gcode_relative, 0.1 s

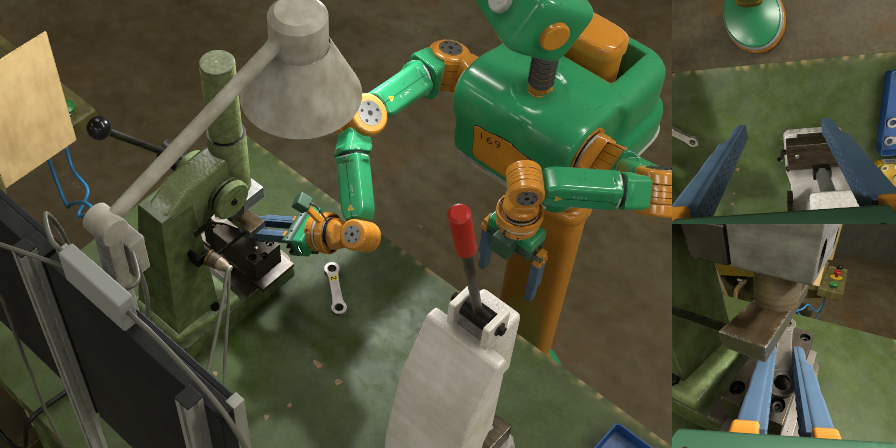R 493 -265 1031, 29 -88 -39, -95 -32 1, 17. L 335 166 1133, 0 0 -100, 0 100 0, 80. Camera 1261 683 2582, -44 -43 -79, -69 73 -1

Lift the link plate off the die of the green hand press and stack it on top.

T1 G91 G1 X-4.5 Y1.6 Z1.4 A0.0 B0.0 C0.0 S0.4
